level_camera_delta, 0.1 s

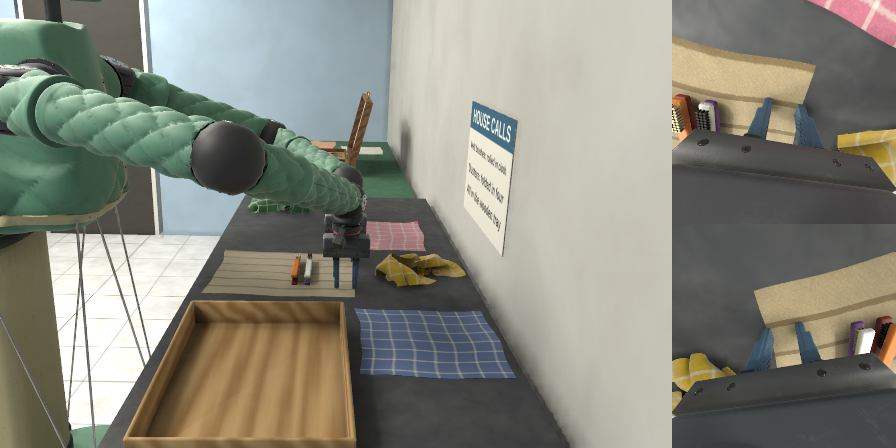R 35 568 1368, 0 100 0, -100 0 0, 32. L 36 568 1554, 0 100 0, 100 0 -1, 32. Base. Camera 1431, 1 29 96, 100 -2 0

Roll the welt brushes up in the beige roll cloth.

R498502500500500500490 L499503501500500500490 B500500500
